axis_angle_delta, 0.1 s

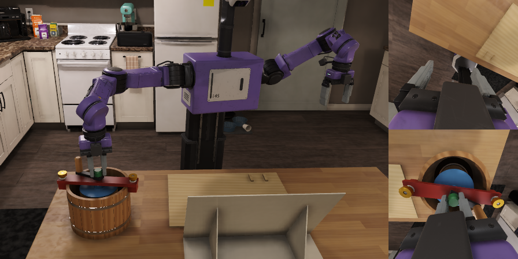R 498 -588 1072, 1 0 -100, -5 -100 0, 28. L 476 325 1216, 0 0 -100, 0 -100 0, 94. Base. Camera 1561 -666 1695, -85 32 -41, 34 94 3

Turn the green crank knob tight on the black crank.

right position: -0.1 0.1 -0.7; rotation: 0.03 0.02 -1.00 17.6; gripper: 2.1
left position: 0.1 -0.1 0.0
base: 0.0 0.0 0.0
